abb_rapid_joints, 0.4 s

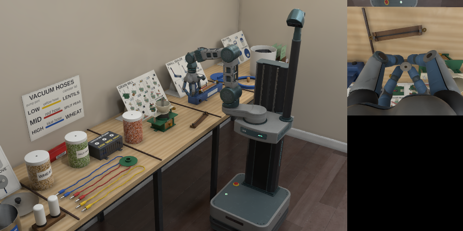R joints 72 16 -3 116 0 68 -43, 121 -456 219, 0 0 -100, 70 -71 0, 21, tips 0 -18 157, 20 0 157, 0 22 157, -19 0 157. Torso joints 581. Base. Camera 2160 907 1280, -72 -53 -45, -59 80 -1
MoveAbsJ [71.8,16.3,-3.4,115.6,0.4,67.9,-43.3], vmax, fine, tool0;
g_MoveTo 20.6;
Set_thumb [0.0,-18.1,156.9];
Set_index [20.4,0.0,156.7];
Set_middle [0.0,21.5,156.7];
Set_ring [-19.3,0.0,157.2];
Set_torso [580.5];
Set_base [0.0,0.0,0.0];

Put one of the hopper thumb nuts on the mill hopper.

MoveAbsJ [72.1,16.4,-3.4,115.6,0.2,68.0,-43.4], vmax, fine, tool0;
g_MoveTo 5.6;
Set_thumb [0.0,-8.4,152.2];
Set_index [6.4,1.0,149.6];
Set_middle [-1.0,6.5,149.7];
Set_ring [-3.3,1.0,149.2];
Set_base [63.5,0.1,0.1];
